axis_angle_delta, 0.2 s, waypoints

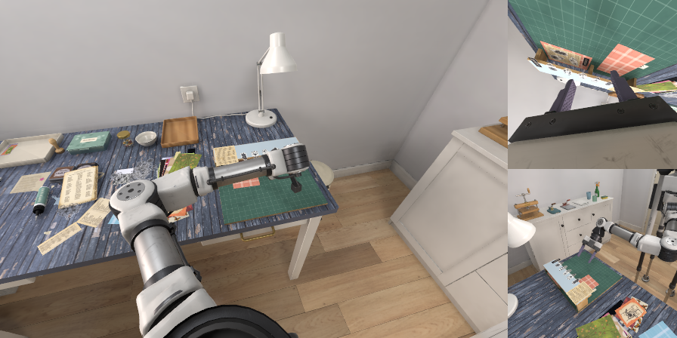R 756 -245 865, 69 -4 -72, -32 88 -35, 65. Camera 248 -24 1379, 69 -21 -70, -29 -96 0

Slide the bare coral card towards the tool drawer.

position: 1.8 2.1 -1.9; rotation: -0.70 0.01 0.71 15.6; gripper: 3.2
